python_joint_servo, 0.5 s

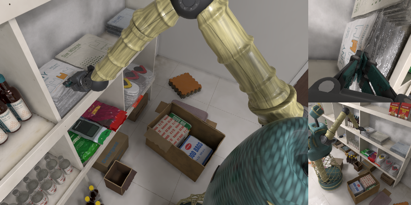R joints 134 -7 14 100 31 28 -119, 943 -40 1085, 85 2 -53, -53 -8 -85, 1. Torso joints 708. Camera 273 350 1782, 31 -57 -76, -83 -55 8
arm.servo_j([2.332, -0.116, 0.242, 1.741, 0.539, 0.493, -2.082])
arm.gripper.move(0.001)
torso.move(0.708)

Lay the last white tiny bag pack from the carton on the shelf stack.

arm.servo_j([2.343, -0.122, 0.238, 1.744, 0.550, 0.485, -2.081])
arm.gripper.move(0.027)
